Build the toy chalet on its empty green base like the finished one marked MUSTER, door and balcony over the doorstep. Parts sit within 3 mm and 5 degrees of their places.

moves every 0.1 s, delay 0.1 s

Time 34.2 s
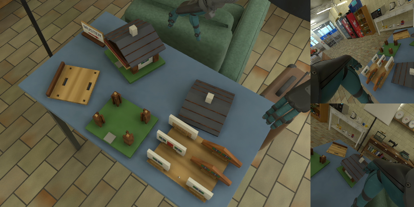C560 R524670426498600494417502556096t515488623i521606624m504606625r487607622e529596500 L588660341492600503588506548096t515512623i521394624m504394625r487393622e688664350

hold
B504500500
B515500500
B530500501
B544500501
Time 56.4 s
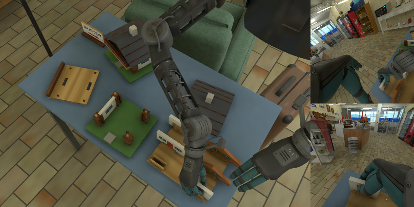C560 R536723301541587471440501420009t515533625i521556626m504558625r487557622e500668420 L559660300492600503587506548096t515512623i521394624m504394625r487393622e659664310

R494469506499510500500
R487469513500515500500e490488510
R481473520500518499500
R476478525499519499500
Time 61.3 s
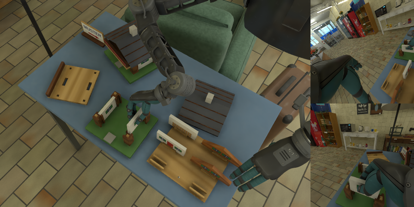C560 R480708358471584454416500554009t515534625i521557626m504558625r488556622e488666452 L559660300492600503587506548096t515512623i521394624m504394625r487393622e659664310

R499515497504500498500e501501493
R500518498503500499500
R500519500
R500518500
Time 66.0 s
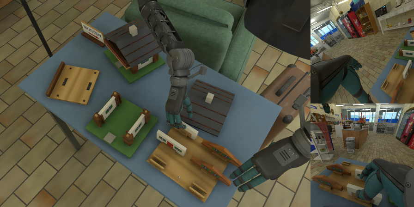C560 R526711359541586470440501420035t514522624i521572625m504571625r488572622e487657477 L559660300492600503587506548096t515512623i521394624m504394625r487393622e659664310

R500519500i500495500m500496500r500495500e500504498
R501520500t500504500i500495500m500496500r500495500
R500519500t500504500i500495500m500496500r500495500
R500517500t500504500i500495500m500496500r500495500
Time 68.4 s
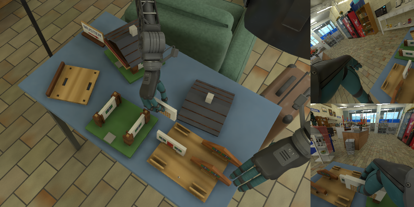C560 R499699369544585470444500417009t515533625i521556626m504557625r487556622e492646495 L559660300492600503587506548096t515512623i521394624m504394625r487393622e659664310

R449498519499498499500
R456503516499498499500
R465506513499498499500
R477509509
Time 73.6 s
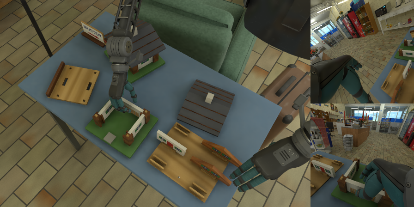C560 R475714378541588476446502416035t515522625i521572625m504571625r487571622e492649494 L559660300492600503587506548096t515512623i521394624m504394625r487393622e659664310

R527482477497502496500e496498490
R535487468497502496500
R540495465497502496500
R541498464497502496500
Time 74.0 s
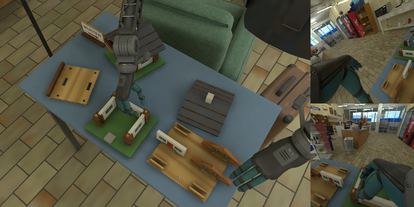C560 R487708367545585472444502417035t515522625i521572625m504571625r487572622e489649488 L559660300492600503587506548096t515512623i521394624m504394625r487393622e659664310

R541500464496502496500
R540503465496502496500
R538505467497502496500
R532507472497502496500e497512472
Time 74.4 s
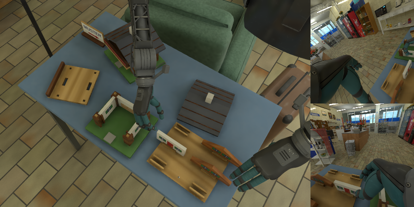C560 R502708354548581467442501418035t515522625i521572625m504571625r487572622e487653479 L559660300492600503587506548096t515512623i521394624m504394625r487393622e659664310

R526507477497501496500e498509477
R517507485498501497500
R510506491498501498500
R505504496
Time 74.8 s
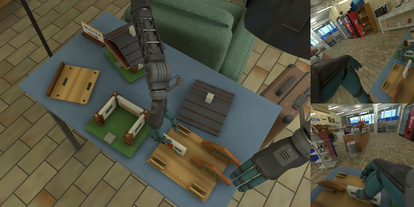C560 R513711343552577463440501420035t515522625i521572625m504571625r487572622e486658469 L559660300492600503587506548096t515512623i521394624m504394625r487393622e659664310

hold
hold
hold
R499507500t500506500i500495500m500495500r500494500
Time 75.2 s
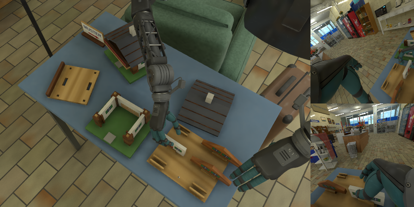C560 R514712343552576462440500420035t515522625i521572625m504571625r487572622e486659468 L559660300492600503587506548096t515512623i521394624m504394625r487393622e659664310

R499513500
R500519500t500506500i500495500m500495500
R500520500t500505500i500495500m500495500r500494500
R500519500t500505500i500495500m500495500r500494500
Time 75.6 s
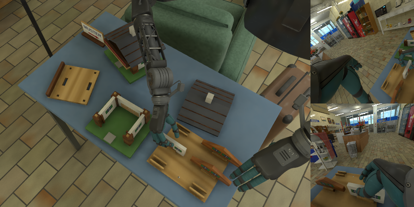C560 R514718343552576462440500420022t515528625i521566626m504566625r487565622e487661468 L559660300492600503587506548096t515512623i521394624m504394625r487393622e659664310

R500516500t500505500i500495500m500495500r500494500
R500512500t500505500i500494500m500495500r500494500
R500509500t500505500i500494500m500495500r500494500
Rt500505500i500494500m500495500r500494500
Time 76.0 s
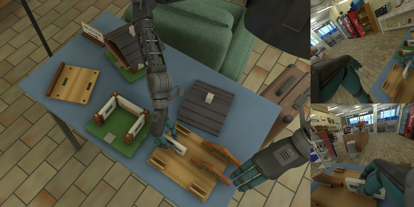C560 R514724342552576462440500420011t515534625i521559626m504559625r487558622e487664467 L559660300492600503587506548096t515512623i521394624m504394625r487393622e659664310

Rt500501500i500494500m500495500r500499499
R500501501501500500500t500504499i500498500m500499500r501498499
Rt500508497i499497498m500499499r501497499
Ri499498498m500500499r500499500
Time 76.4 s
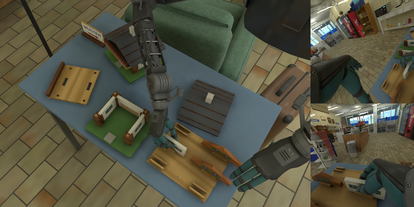C560 R514724343552577462440501420009t515534625i521557626m504558626r487557622e487664467 L559660300492600503587506548096t515512623i521394624m504394625r487393622e659664310

Rt500507498
R500499500r500498499
R500493500
R499484500
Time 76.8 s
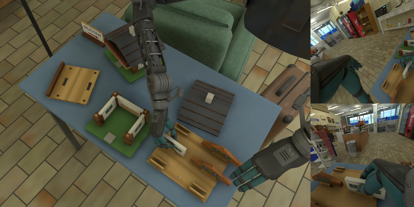C560 R514723343552577462440501420009t515534625i521558625m504558626r487558622e487663467 L559660300492600503587506548096t515512623i521394624m504394625r487393622e659664310

R496472501
R489463503499499499500
R475460506
R462463509499498499500
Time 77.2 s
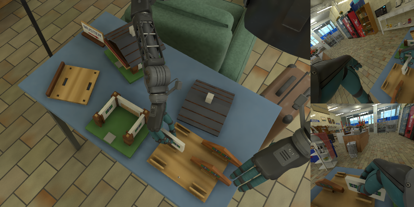C560 R511712343553576462441501419009t515534625i521558626m504558626r487557622e486659469 L559660300492600503587506548096t515512623i521394624m504394625r487393622e659664310

R452470511499498499500
R447477511499498498500
R445484512499498498500
R444489513499498499500e501498506
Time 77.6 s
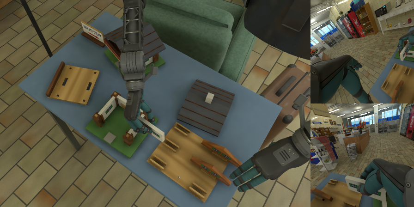C560 R488700349555574462443501418009t515534625i521558626m504558626r487557622e486652476 L559660300492600503587506548096t515512623i521394624m504394625r487393622e659664310

R444494513499498499500
R446498512499498499500
R454504510499498499500
R463506508499498499500
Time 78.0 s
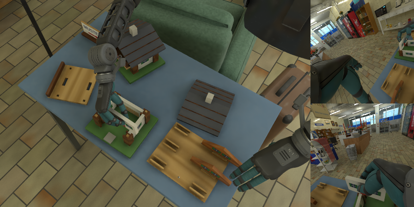C560 R468698354557573463445500416009t515534625i521558626m504558626r487557622e486653476 L559660300492600503587506548096t515512623i521394624m504394625r487393622e659663310

R475509506
R486509503t499506499i500496499m500498499r500499500
R495506501500500500500
hold
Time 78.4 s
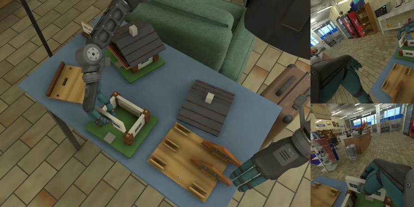C560 R459701356559572463447500415009t515534625i521558626m504558625r487557622e486656473 L559660300492600503587506548096t515512623i521394624m504394625r487393622e659663310

hold
R500500500
hold
R500501500500498501500e499496498
R501503500501496501500e499498495
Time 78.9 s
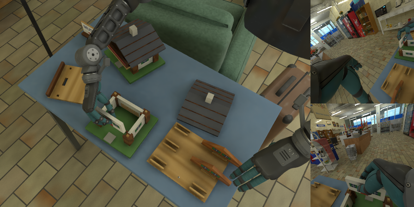C560 R459702356559572463447500415009t515534625i521558626m504558625r487557622e486657472 L559660300492600503587506548096t515512623i521394624m504394625r487393622e659663310

R501504500
R500505500
R500505501
R500505500
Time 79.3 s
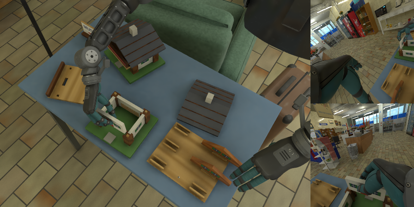C560 R459704356559573466450500413009t515534625i521558626m504558625r487557622e486657471 L559660300492600503587506548096t515512623i521394624m504394625r487393622e659663310

R499504500
R499503500
R498502501
R499502501
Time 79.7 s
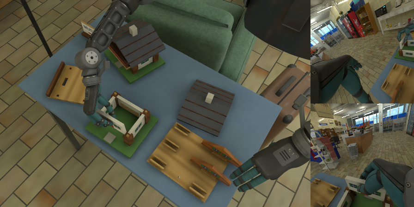C560 R459705356559573466450500414009t515534625i521558626m504558625r487557622e486657471 L559660300492600503587506548096t515512623i521394624m504394625r487393622e659664310

R499503501501499501500
R500504500501499502500
R501504499501500502500
R502504499502500502500
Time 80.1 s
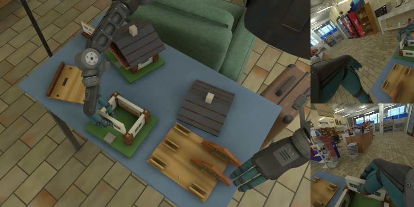C560 R459707356558574467450500413009t515534625i521558626m504558625r487557622e486657471 L559660300492600503587506548096t515512623i521394624m504394625r487393622e659664310

R501502500501500502500
hold
hold
hold
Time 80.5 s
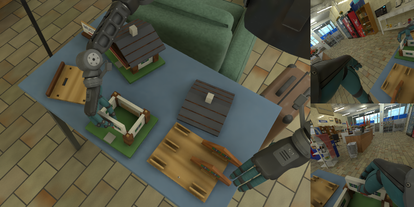C560 R459708356557576468450500413009t515534625i521558626m504558625r487557622e486657471 L559660300492600503587506548096t515512623i521394624m504394625r487393622e659664310

R501505499502500502500
R502510498503500504500
R502515498503500504500
R501517499
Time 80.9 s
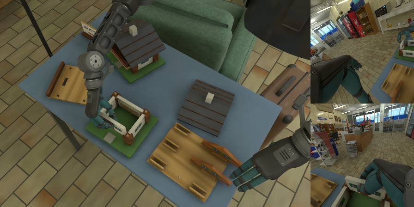C560 R460711356554579470450501413009t515534625i521558626m504558625r487557622e486658470 L559660300492600503587506548096t515512623i521394624m504394625r487393622e659664310

R500519499
R500519500
R500516500
R500512500
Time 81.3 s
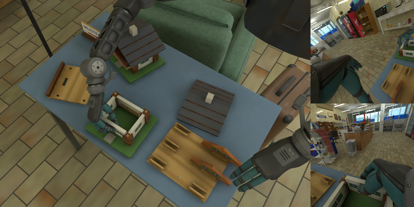C560 R460719356554579471450501413009t515534625i521558626m504558625r487557622e486661468 L559660300492600503587506548096t515512623i521394624m504394625r487393622e659663310

R500508500
R500505500
hold
hold
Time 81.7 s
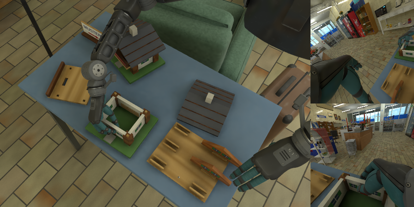C560 R460721356554579471450501413009t515534625i521558626m504558625r487557622e487662468 L559660300492600503587506548096t515512623i521394624m504394625r487393622e659664310

hold
Rt500503499i500498500m500499500
R500499500t499500500i500499500m500499500r500499500
R500498500t500498500i500502500m500502500r500502500
R500497500t500496500i500504500m500505500r500505500
R500492500t500490499i500511499m500511500r501508499
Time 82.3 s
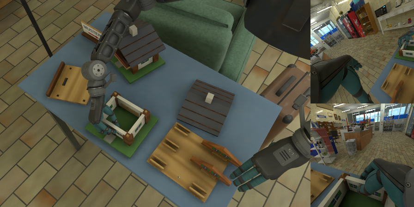C560 R460721356554579471450501413011t515532625i521559626m504558625r487557622e487661468 L559660300492600503587506548096t515512623i521394624m504394625r487393622e659664310

R499485501500501501500t500491499m500509500r501509499
R497476503500504501500t500495499i500506500r500508500e498485511
R494471507501508501500i500502500e498480516
R485471515502512501500
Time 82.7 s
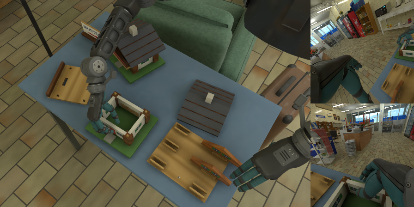C560 R459713356551580469447501415029t515524624i521569625m504568625r488567622e486656472 L559660300492600503587506548096t515512623i521394624m504394625r487393622e659664310

R475475523503516501500t500501500r500501500
R467482530504518501500
R463487534504519501500
R461493536503519501500
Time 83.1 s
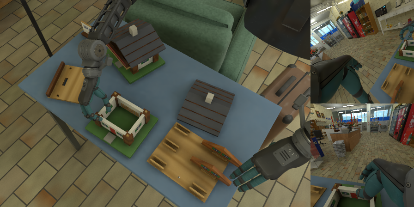C560 R448704366542582462429504430028t515525624i521569625m504568625r487569622e487650482 L559660300492600503587506548096t515512623i521394624m504394625r487393622e659664310

R460496537503519501500
R459499538504519501500
R458501537504518501500
R458503537504518501500
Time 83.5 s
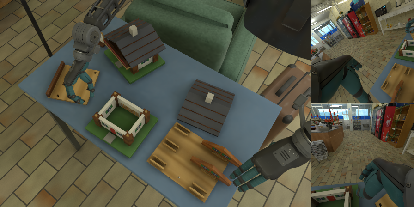C560 R431703382530585456412506452028t515525624i521569625m504568625r487569622e489648489 L559660300492600503587506548096t515512623i521394624m504394625r487393622e659664310

R459506537504518500500
R459508537504518500500
R460510536504518500500
R460511536504519500500
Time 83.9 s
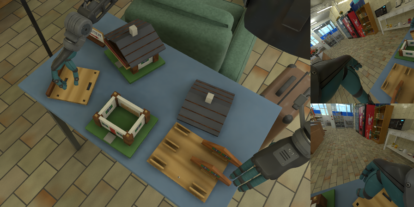C560 R413706398518587455403508476028t515525624i521569625m504568625r487569622e490648491 L559660300492600503587506548096t515512623i521394624m504394625r487393622e659664310

R460513535504519499500e497498493
R463515532504519499500e497501489
R467515528503518500500e496504488
R476518523503515499500
